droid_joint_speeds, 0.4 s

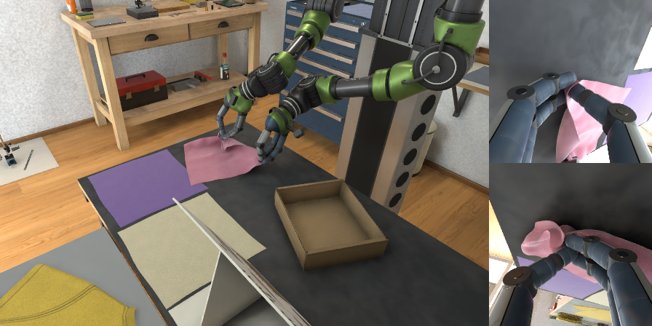R joints -24 -25 95 -63 -59 -56, 384 -209 52, 46 0 -89, -42 88 -22, 0, tips 0 -1 142, 12 4 146, -12 7 147. L joints -70 -8 78 -73 -70 -74, 347 -40 48, 47 4 -88, 87 11 47, 0, tips 0 3 145, 12 -3 146, -12 -6 148. Torso joints 820. Base. Camera 826 645 617, -43 -70 -58, -86 51 1

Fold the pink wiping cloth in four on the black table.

[-0.06, 0.00, 0.02, 0.23, -0.25, 0.05, 1.00, 0.000, 0.000, 0.000, 0.000, 0.000, 0.000, 0.000, 0.000, 0.000, -0.10, -0.01, -0.01, 0.14, -0.08, 0.01, 1.00, 0.000, 0.000, 0.000, 0.000, 0.000, 0.000, 0.000, 0.000, 0.000, 0.000, 0.000, 0.000, 0.000]
